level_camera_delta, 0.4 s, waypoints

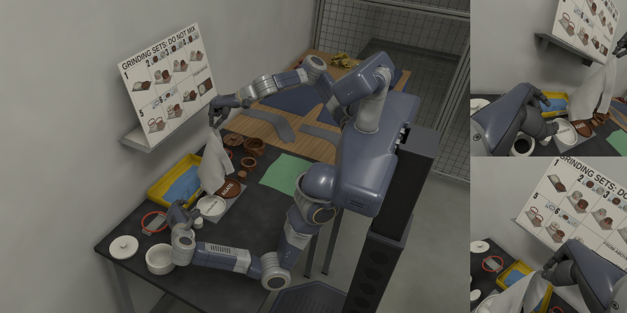R -72 787 1163, -33 94 -4, -91 -30 29, 0, tips 15 38 125, 17 53 126, 7 45 63, -10 43 56, -22 41 51. L -147 989 948, 42 45 79, 81 21 -55, 23, tips 15 -21 124, 15 -73 126, 7 -44 74, -10 -40 66, -22 -39 59. Base. Camera 1170, 0 63 78, 100 -1 0

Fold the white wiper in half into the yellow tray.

R522485483499495496500t501515495i502486495m500500500r500500500l500500500 L513500485508504491499t500499500i499500500m500500500r500500499l500500500 B500500500
